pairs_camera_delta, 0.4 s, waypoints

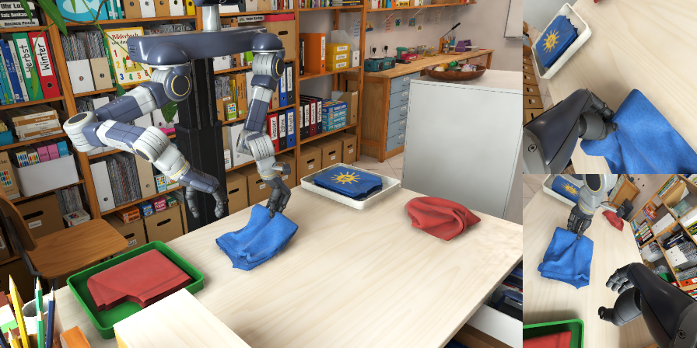R -146 100 1073, 5 92 38, 97 -13 20, 41, tips 15 19 125, 21 75 126, 4 74 125, -13 75 122, -28 77 109. L 43 133 1323, -25 96 14, -75 -10 -66, 0, tips 15 -39 125, 21 -53 126, 2 -48 126, -12 -47 122, -28 -49 109. Base. Camera 717, -5 -92 -38

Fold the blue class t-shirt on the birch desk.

R: position x=+0 y=+0 z=+0 grip=-1 thumb thumb_x=+0 thumb_y=-1 thumb_z=-1 index index_x=+0 index_y=+0 index_z=+0 middle middle_x=+0 middle_y=+0 middle_z=+0 ring ring_x=+0 ring_y=+0 ring_z=+0 little little_x=+0 little_y=+0 little_z=+0 | L: position x=-8 y=-26 z=-16 rotation rx=+2.9 ry=+1.3 rz=-3.4 thumb thumb_x=+4 thumb_y=-36 thumb_z=-18 index index_x=-2 index_y=+20 index_z=-9 middle middle_x=+3 middle_y=+10 middle_z=-6 ring ring_x=+0 ring_y=+0 ring_z=+0 little little_x=+0 little_y=-1 little_z=+0 | base forward=+0 left=+0 turn_left=+0.0
